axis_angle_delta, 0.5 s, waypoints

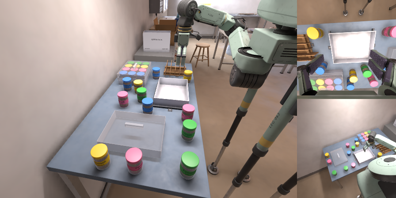R 514 -140 213, 0 0 -100, 3 100 0, 117. Base. Camera 526 656 506, 18 -80 -58, -98 -21 -1

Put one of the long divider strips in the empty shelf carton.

position: 1.4 -6.8 -2.0; rotation: 0.00 0.01 -1.00 20.6; gripper: 5.8
base: 0.0 0.0 0.0
